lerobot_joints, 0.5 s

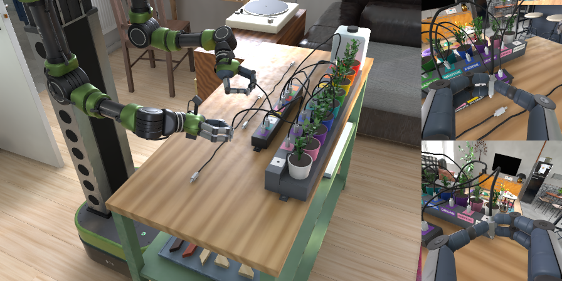R joints 8 -5 98 69 -65 3, 622 -155 969, 96 24 -14, 27 -91 31, 7, tips 0 -12 129, 12 12 130, -12 12 130. L joints 4 -9 106 62 -77 22, 559 102 948, 84 -37 -40, -47 -86 -20, 7, tips 0 12 129, 12 -12 131, -12 -12 131. Torso joints 677. Base. Camera 1023 -960 1627, -40 69 -61, 88 47 -6
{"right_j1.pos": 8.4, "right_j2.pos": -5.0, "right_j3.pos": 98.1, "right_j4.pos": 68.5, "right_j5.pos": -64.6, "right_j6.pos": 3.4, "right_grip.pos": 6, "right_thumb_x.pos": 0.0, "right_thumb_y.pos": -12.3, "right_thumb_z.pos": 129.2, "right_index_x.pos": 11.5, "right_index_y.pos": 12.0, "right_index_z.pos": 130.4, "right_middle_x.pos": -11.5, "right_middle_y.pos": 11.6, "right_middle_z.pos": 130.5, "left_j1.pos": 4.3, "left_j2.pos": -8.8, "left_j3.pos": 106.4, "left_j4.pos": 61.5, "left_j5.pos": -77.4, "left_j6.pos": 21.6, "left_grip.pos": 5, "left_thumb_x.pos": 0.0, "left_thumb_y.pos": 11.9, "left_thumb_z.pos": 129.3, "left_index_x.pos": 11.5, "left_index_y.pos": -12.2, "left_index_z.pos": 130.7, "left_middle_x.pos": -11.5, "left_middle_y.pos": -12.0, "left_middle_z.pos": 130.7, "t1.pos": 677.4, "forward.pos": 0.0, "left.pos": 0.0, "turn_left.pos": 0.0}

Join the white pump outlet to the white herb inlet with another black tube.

{"right_j1.pos": -4.4, "right_j2.pos": 0.3, "right_j3.pos": 79.9, "right_j4.pos": 93.1, "right_j5.pos": -35.3, "right_j6.pos": -7.7, "right_grip.pos": 0, "right_thumb_x.pos": 0.0, "right_thumb_y.pos": -5.7, "right_thumb_z.pos": 126.0, "right_index_x.pos": 11.5, "right_index_y.pos": 3.3, "right_index_z.pos": 124.7, "right_middle_x.pos": -11.5, "right_middle_y.pos": 5.2, "right_middle_z.pos": 127.4, "left_j1.pos": 6.0, "left_j2.pos": -6.1, "left_j3.pos": 89.1, "left_j4.pos": 83.7, "left_j5.pos": -62.0, "left_j6.pos": 1.9, "left_grip.pos": 0, "left_thumb_x.pos": 0.0, "left_thumb_y.pos": 5.5, "left_thumb_z.pos": 126.4, "left_index_x.pos": 11.5, "left_index_y.pos": -4.9, "left_index_z.pos": 126.2, "left_middle_x.pos": -11.5, "left_middle_y.pos": -5.4, "left_middle_z.pos": 127.5, "t1.pos": 677.4, "forward.pos": 0.0, "left.pos": -0.1, "turn_left.pos": 0.0}
